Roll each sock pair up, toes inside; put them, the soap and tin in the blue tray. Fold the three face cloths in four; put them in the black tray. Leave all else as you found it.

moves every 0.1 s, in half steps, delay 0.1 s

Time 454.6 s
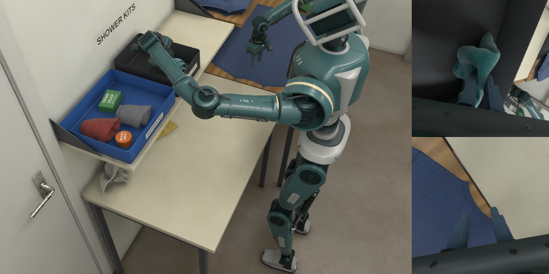C549 R563831656500600500430500429034e628742673 L467763580522580556534440573012e502737493

L496508491492500502500
L496508491493500503500
L495508489493500503500
L495508489493502503500
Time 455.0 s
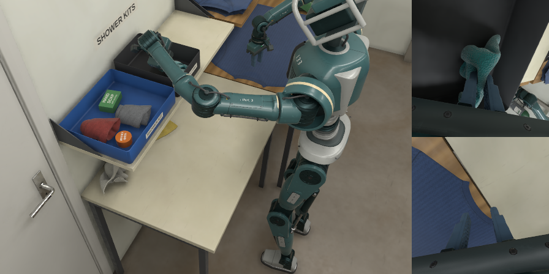C549 R563831656500600500430500429034e628742673 L466765578521583551535445576012e502736494

L496508491492502502500
L496510491492500502500
L496510491491500504500
L497510490491500504500
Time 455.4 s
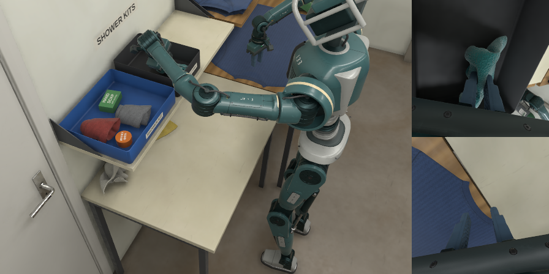C549 R563831656500600500430500429034e628742673 L465767576520586546536450578012e502735495

L498510492491502504500
L497512493490502503500
L495512494490500503500
L496510491491500504500
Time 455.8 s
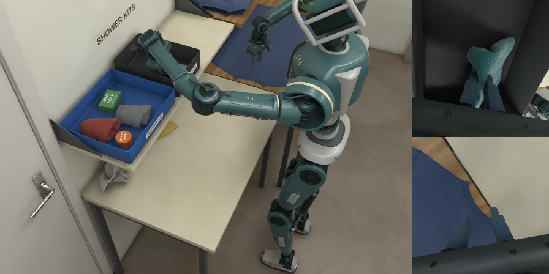C549 R563831656500600500430500429034e628742673 L465769574518590540538456581012e502735496

L496510491491500504500
L496510491491500504500
L497510493490500503500
L497510493490500503500
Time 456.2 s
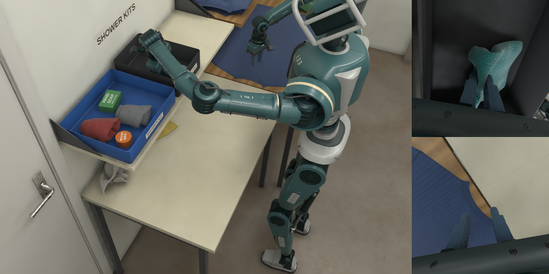C549 R563831656500600500430500429034e628742673 L464771572515593535539462584012e503734497

L497510493491500504505
L497506495
hold
hold
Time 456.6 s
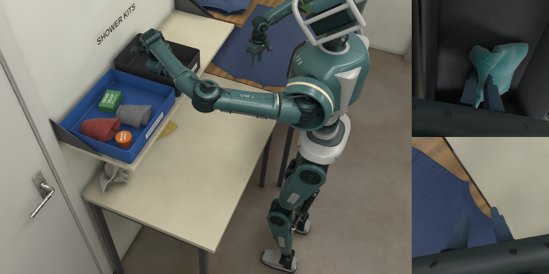C549 R563831656500600500430500429034e628742673 L463773571514594530540467586012e503734498

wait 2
L501500502498500501532
L502500504
L503500505
L502500504
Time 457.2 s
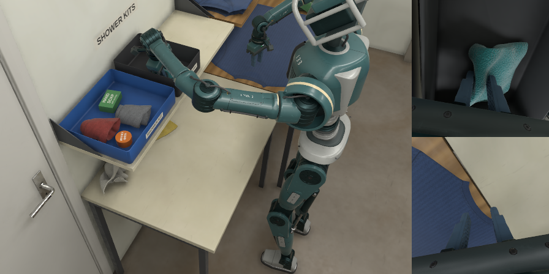C549 R563831656500600500430500429034e628742673 L463773571513595530540467586023e503734498

hold
hold
hold
L498494496
L496484491498500501500
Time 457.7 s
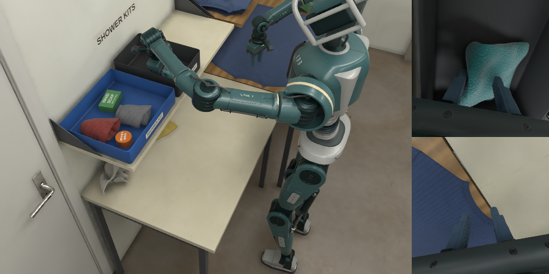C549 R563831656500600500430500429034e628742673 L464773572513595529540468586044e503733498

L495474485496500502500e502478499
L495468485495500503500
L496462487494500505500
L499462489491500509500
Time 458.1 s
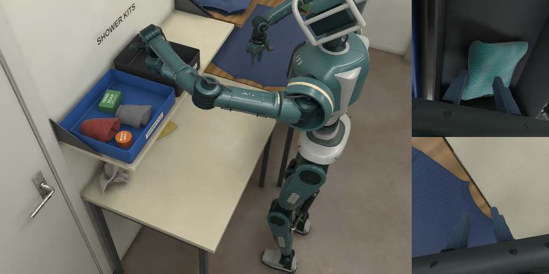C549 R563831656500600500430500429034e628742673 L463768569512595527540470587044e503730498

L503460492489500510500
L505462493491500509500
L502468495493498508500
L502478495495498507500
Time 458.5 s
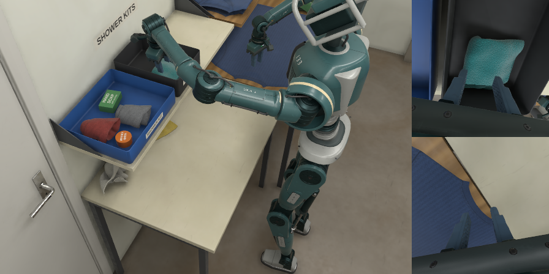C549 R563831656500600500430500429034e628742673 L463759568506598521542479588044e504724499

L501488497
hold
hold
hold
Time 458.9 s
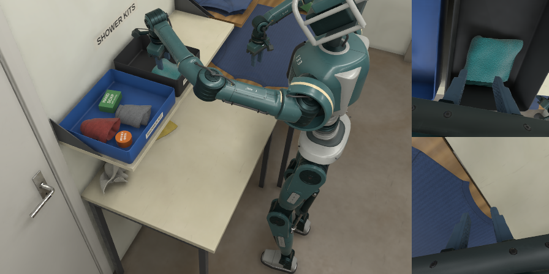C549 R563831656500600500430500429034e628742673 L463756567503598519541482589044e505722498

L507498501498500501500
L517492499496500502500
L528486498493500503500
L534482497491500504500
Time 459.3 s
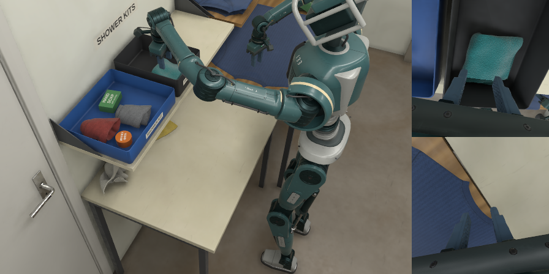C549 R563831656500600500430500429034e628742673 L466755567502599517542484590044e505722498

L537480498492500506500
L537480498492500506500
L530484497493500503500
L521490499495500503500
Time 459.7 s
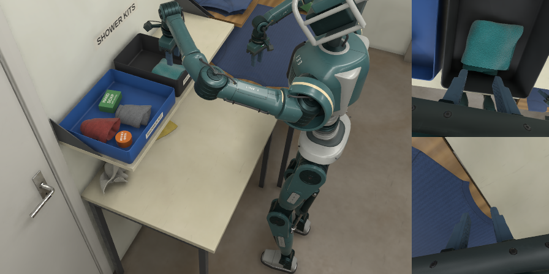C549 R563831656500600500430500429034e628742673 L473751566497599510542492590044e506718496

L511496499
hold
L500498500
hold
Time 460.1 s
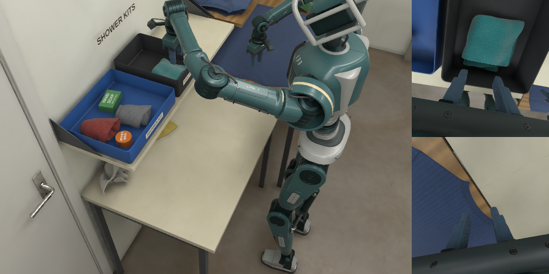C549 R563831656500600500430500429034e628742673 L475750566497600509542493591044e506717496

hold
hold
hold
L501500502
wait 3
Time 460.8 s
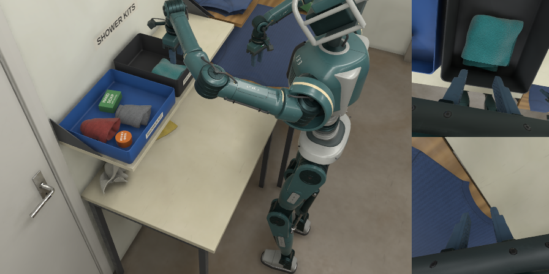C549 R563831656500600500430500429034e628742673 L476750566497600509542493590044e506717496

R499492494501500502500 L514500491500496500500
R498484487504500503500 L533502482498494501500
R497474479504500505500 L552502470497490504500
R495466476504500505500 L567502464495486504500e507486450
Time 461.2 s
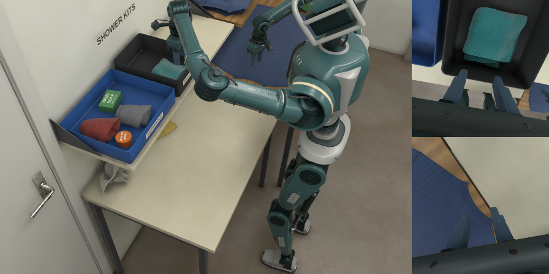C549 R563829655499600502430500429034e628742673 L480750564496600508539494592044e506717493

R496464473505500506500 L574504460495482503500
R495464471507500505500 L573508458495482503500
R494462469507500505500 L570518460495482503500
R492460469508500507500 L565532460496480502500
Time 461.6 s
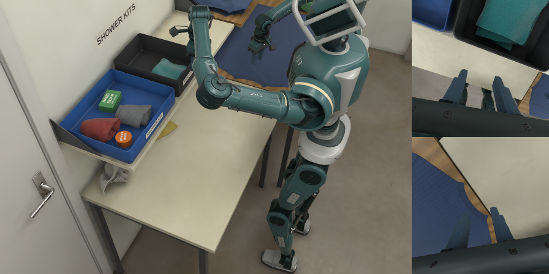C549 R562821649495600506429500429034e629740673 L495752556491600504528498596044e508715482

R492460469506500508500 L560546463498476501500
R493462468508500507500 L554556465500476500500
R493462468508500507500 L552560469500476500500e503512470
R492460470508500507500 L547562469500476500500e503512474
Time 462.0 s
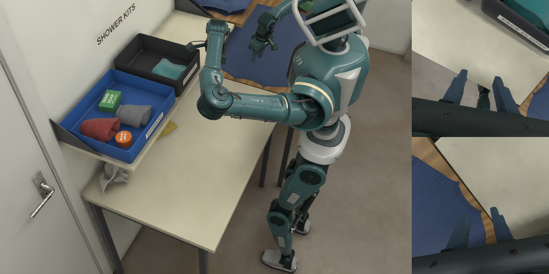C549 R560813642489599512429500429034e628738673 L508762548490599502511499599044e509717474

R492460470508500507500 L538566473498478501500e499516483
R493460468508500507500 L530574479498478501500
R493460468509500509500 L519580484499478503500
R494460469509500509500 L512580488500480504500
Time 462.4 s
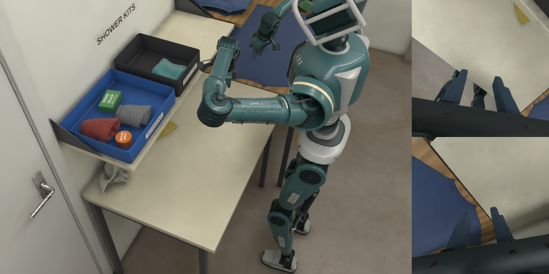C549 R558804635483597517429500429034e625735673 L515777543488599499494500600044e509720470

R495468476507500505500 L509566491500484504500
R497478484504500505500 L508548494501488502500
R498488492 L504524498
L500506500500498500500
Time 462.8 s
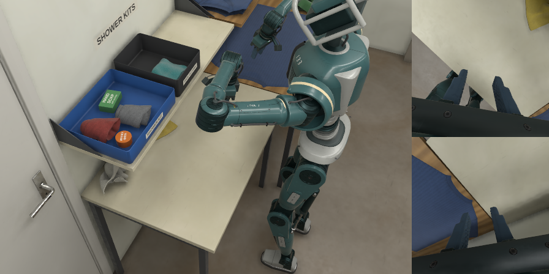C549 R557798630478595522429500429034e620732672 L517790541486599498483500599044e507726470

L500500500
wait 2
B501503500
B502509500
B503515501
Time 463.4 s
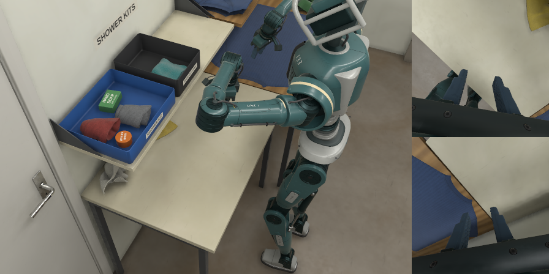C549 R557798630478595522429500429034e620731672 L517790541486599498483500598044e506727470

B504521501
B505526501
B506531501
B506534501
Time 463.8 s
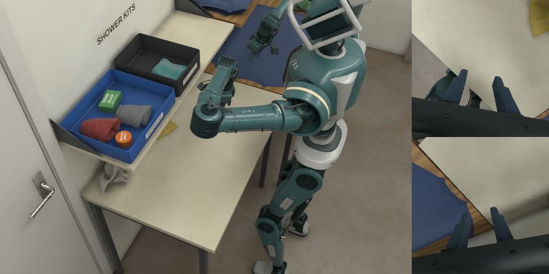C549 R552798623478595522429500429034e615731665 L512790534486599498482500598044e502727463

B507535501
B507535501
B507535501
B507534501
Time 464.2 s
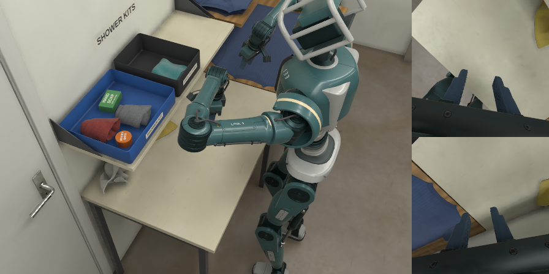C549 R544798612478595522430500429034e605731653 L504790523486599498482500598044e493727451

B506531501
B505527501
B504522501
B503516501
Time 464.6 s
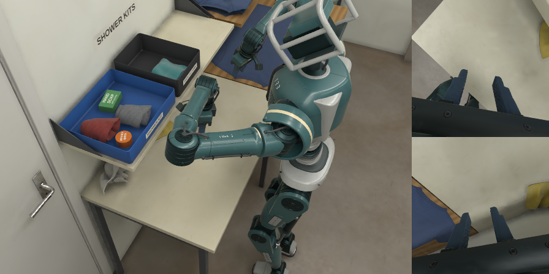C549 R534798599478595522430500429034e597731642 L495790510486599498482500598044e485727439

B502510501
hold
hold
hold
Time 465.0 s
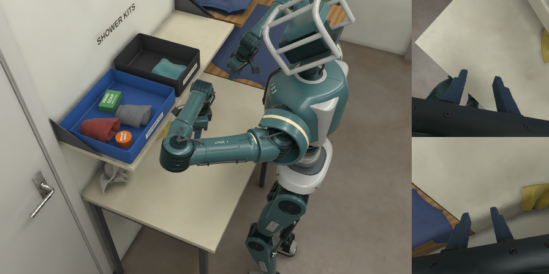C549 R531798595478595522430500429034e594731638 L492790506486599498482500598044e482727435

R500502500 L500502500
R499512498e500512500 L499512498e500512500
R500524500e500524500 L500524500e500524500
R501536502e500536500 L500536500e500536500
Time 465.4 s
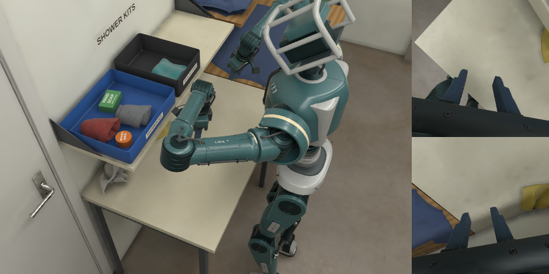C549 R531799595478595522430500429034e594732638 L492791506486599498482500598044e482728435

R500544500e498542501 L501546502e498542501
R500550500e498544501 L500550500e498544501
R498542501e500538500 L500542500e500540500
R500540500e500540500 L500540500e502540499
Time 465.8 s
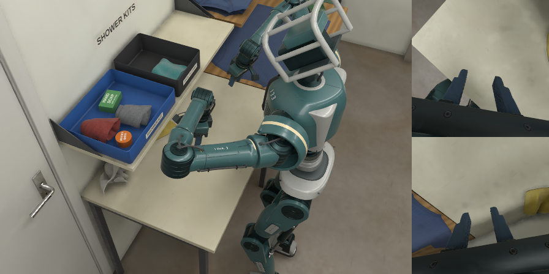C549 R531808595478595522430500429034e593741638 L492800506486599498482500598044e482736435

R500544500e500546500 L500544500e500544500
R500542500e500544500 L500542500e500544500
R500540500e500540500 L498540501e500542500
R502542499e500540500 L500540500e500540500
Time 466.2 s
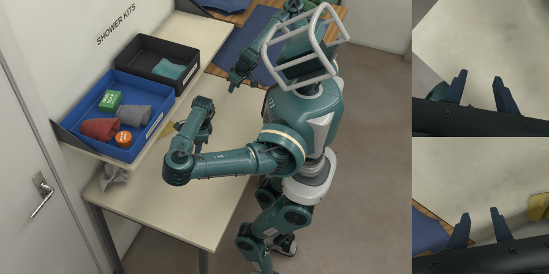C549 R531817596478595522430500429034e593750638 L492809506486599498482500598044e482745435

R500540500e500540500 L500540500e500540500
R500538500e500540500 L500538500e500540500
R500538500e500538500 L500538500e500538500
R500538500e500538500 L500538500e500536500
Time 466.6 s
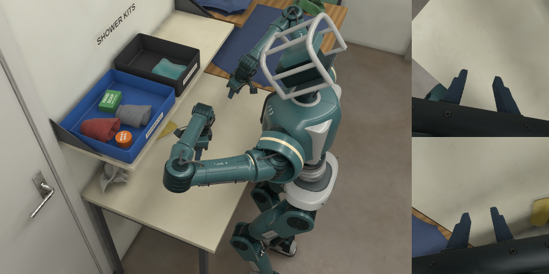C549 R531825595478595522430500429034e593758638 L492817506486599498482500598044e482754435

R500536500e500536500 L500536500e500536500
R500534500e500536500 L500534500e500536500
R500534500e500534500 L500534500e500536500
R500534500e500534500 L500534500e502534499
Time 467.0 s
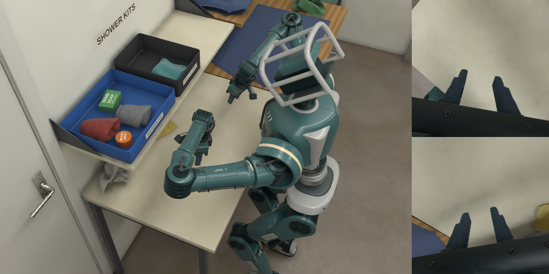C549 R531833595478595522430500429034e593766638 L492826506486599498482500598044e482762435

R500526500e502534499 L500528500e502532499
R500514500e502524499 L500516500e502522499
hold
R500502500
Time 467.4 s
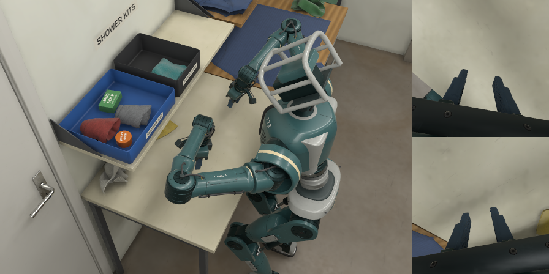C549 R531839595478595522430500429034e594773638 L492831506486599498482500598044e482768435

hold
hold
hold
Re500508500
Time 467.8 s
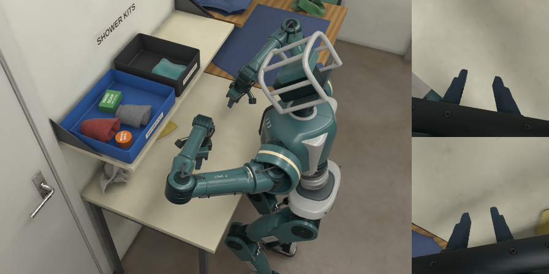C549 R531839595478595522430500429034e594773638 L492831506486599498482500598044e482768435

Re504526505
Re502540504
R500500500e502542504
Re501542502
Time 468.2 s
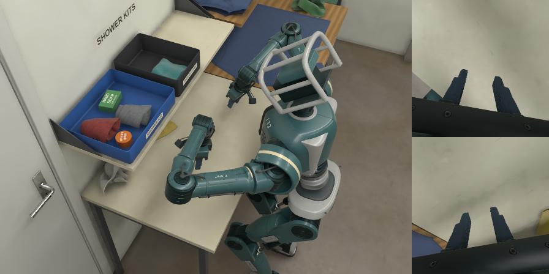C549 R532839595478595521430500429034e594777638 L492831506486599498482500598044e482768435

Re502540504
Re502540499 Le500502500
R498500501e502544499
Re502540499
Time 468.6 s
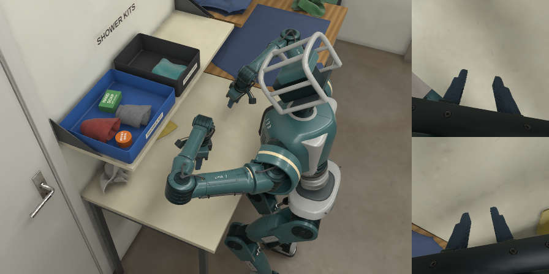C549 R532839595478595521430500429034e595786639 L492831506486599498482500598044e482768435

Re498538496
Re501540497
Re500538496
hold
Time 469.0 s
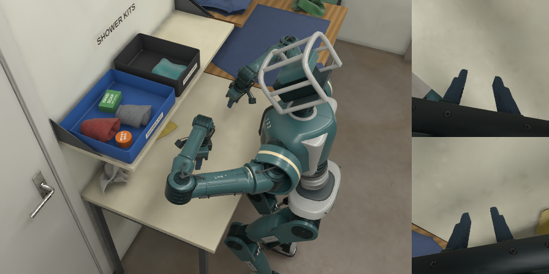C549 R531839595478595521430500429034e595795638 L492831506486599498482500598044e482768435

R500500500
hold
hold
R488510497497506499506
R475522494496512497500
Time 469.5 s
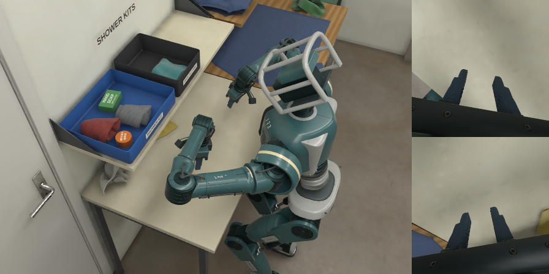C549 R531839595478595521430500429034e595797638 L492831506486599498482500598044e482768435

R460536490494520496500
R451544485491526495500
R444548484490530493500
R444548484490530493500
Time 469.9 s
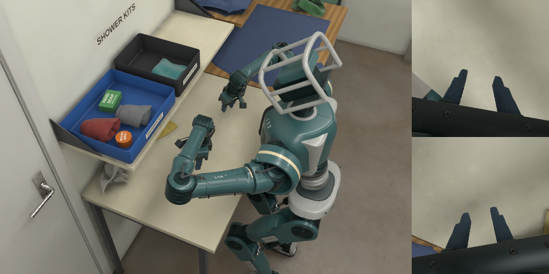C549 R524846593484597520421499439037e586802635 L492831506486599498482500598044e482768435

R442546485489528494500
R439540487489526496500
R433532489488524499500
R434522491489520501500
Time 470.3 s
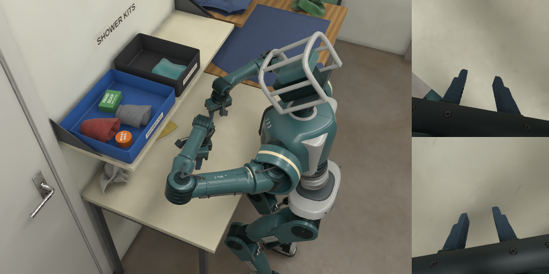C549 R511855590492599515410499457040e574808629 L492831506486599498482500598044e482768435

R455512494494512501500
hold
hold
R501498502
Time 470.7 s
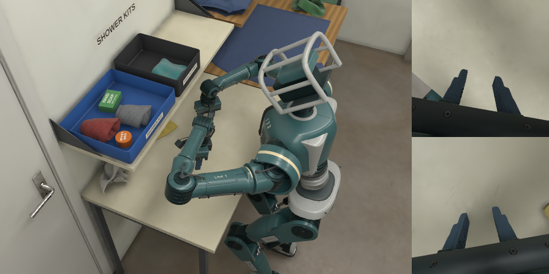C549 R502859589494599511406498466040e567810625 L492831506486599498482500598044e482768435

hold
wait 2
R499500498
hold
hold
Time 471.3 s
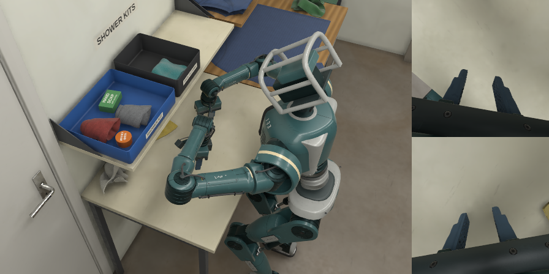C549 R502859589493599511406498466040e568810626 L492831506486599498482500598044e482768435

hold
R487502500498502501500
R469504499496506500500
R450506497492510502500
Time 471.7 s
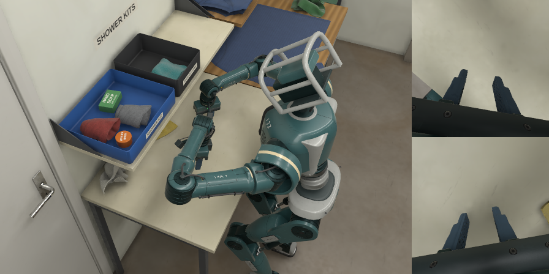C549 R500859589493599510406497467040e567810625 L492831506486599498482500598044e482768435

R438508494490514502500
R431510494490514502500
R429510495490514502500
R430508497492514502500
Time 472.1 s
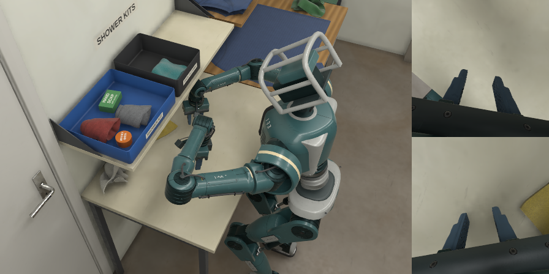C549 R489861588493600505403495475040e559811620 L492831506486599498482500598044e482768435

R430508497494512501500
R430508497494510501500
R432506496496508502500
R444504498
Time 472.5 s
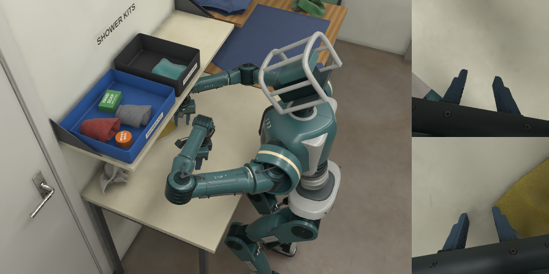C549 R473863587494600499401494485040e549810611 L492831506486599498482500598044e482768435

R460504499501504502500
R478502501
hold
hold
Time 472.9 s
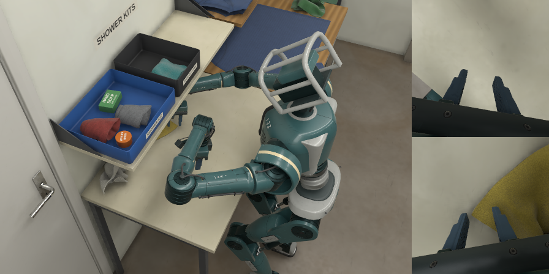C549 R466863587493600499401493488040e543808604 L492831506486599498482500598044e482768435

hold
R507512501
R512520501
R510516502
hold
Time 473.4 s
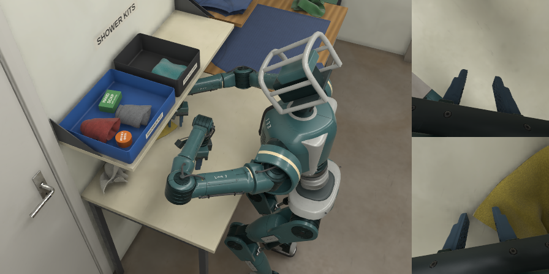C549 R467866587493600499401493488040e544809605 L492831506486599498482500598044e482768435

hold
hold
R500502500
R500504500
R500506500
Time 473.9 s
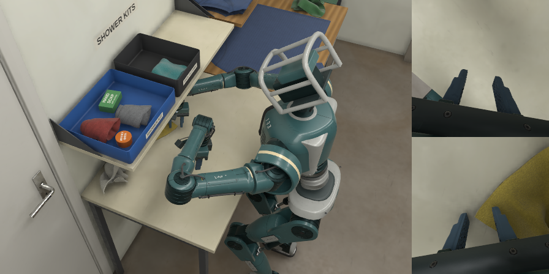C549 R467866587493600499401493488040e544810605 L492831506486599498482500598044e482768435

R500506500
R499506498
R499506498
R500506500
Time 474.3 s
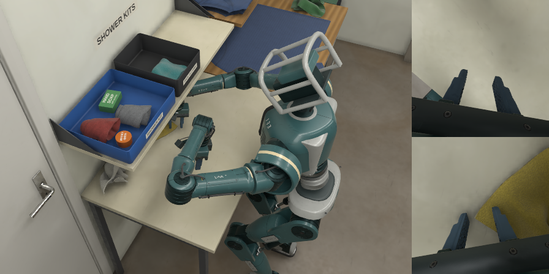C549 R467867587493600499401493488040e544810605 L492831506486599498482500598044e482768435

R500506500497500499500
R500508500
hold
R500506500
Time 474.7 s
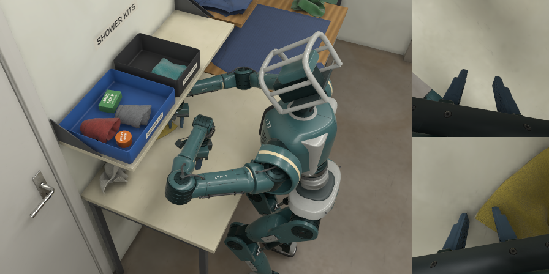C549 R467867587493600499401493488040e544810605 L492831506486599498482500598044e482768435

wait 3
R500506500500500500496
hold
R497506499500498500496
hold
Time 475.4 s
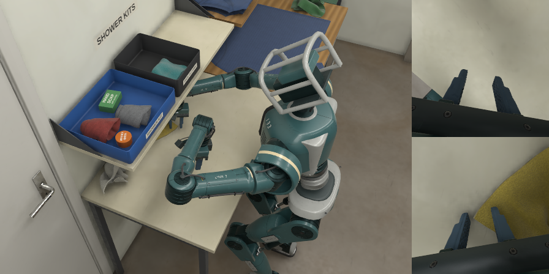C549 R467867587493600499401493488037e544810605 L492831506486599498482500598044e482768435

R497506499500500500496
R497506499
R497504499500500500496
R497506499
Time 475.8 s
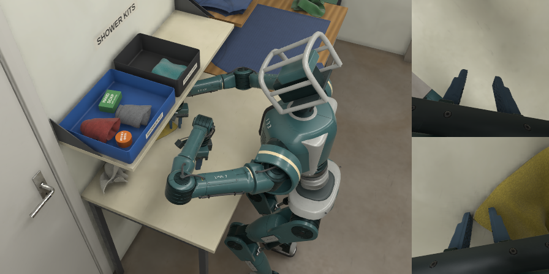C549 R467867587493600499401493487029e544810604 L492831506486599498482500598044e482768435

R498506501500500500496
R498506501
R498506501499500498496
hold
